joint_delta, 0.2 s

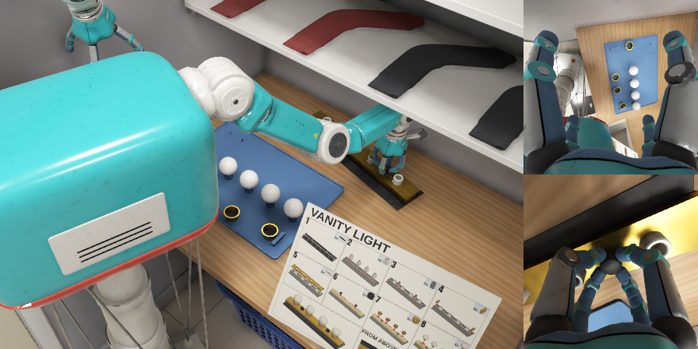R joints -10 42 70 47 21 -86 163, 21 -789 50, -2 2 -100, -47 88 2, 20, tips 0 -16 123, 17 0 123, 0 17 123, -16 0 123. L joints 153 18 -97 99 130 -52 -113, 272 -141 510, 32 -19 -93, 78 -50 37, 126, tips 0 73 123, 73 0 123, 0 -73 123, -73 0 123. Torso joints 650. Base. Camera -698 70 1157, 58 -36 -73, -51 -86 2

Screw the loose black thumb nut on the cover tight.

R499499499506501496500485t500508496i488500494m500488494r511500494 L500501500501500501500500 B500500500
